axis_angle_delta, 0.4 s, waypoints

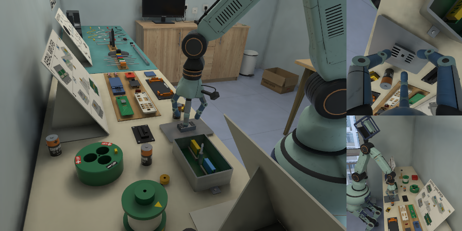R 371 -48 878, 1 0 -100, 90 43 0, 61, tips 0 -38 147, 33 19 146, -34 19 146. Base. Camera 401 634 1287, 2 -86 -51, -100 -6 6

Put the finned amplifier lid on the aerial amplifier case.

position: -0.6 -0.5 -3.3; rotation: 0.44 -0.09 0.89 0.8; gripper: 6.1; thumb: 0.0 0.0 0.0; index: 0.0 0.0 0.0; middle: -0.1 0.0 0.0
base: 0.0 0.0 0.0
